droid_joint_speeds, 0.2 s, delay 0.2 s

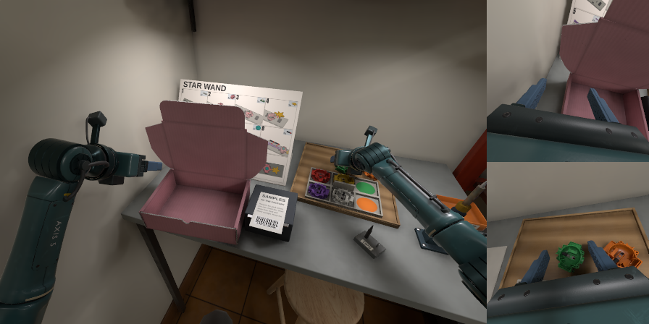R joints 39 39 -30 73 21 -52 -144, 668 -421 867, 74 -22 -64, -29 -96 0, 74. L joints 29 19 -10 113 -155 86 5, 571 201 984, 74 -21 -64, -28 -96 0, 80. Torso joints 386. Base. Head -6 38. Camera 115 -9 1327, 78 -8 -62, -11 -99 0

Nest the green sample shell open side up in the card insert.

[0.00, -0.01, -0.01, -0.02, -0.01, 0.02, 0.00, 0.33, 0.00, 0.00, 0.00, 0.00, 0.00, 0.00, 0.00, 0.28, 0.000, 0.000, 0.000, 0.00, 0.00, 0.00]
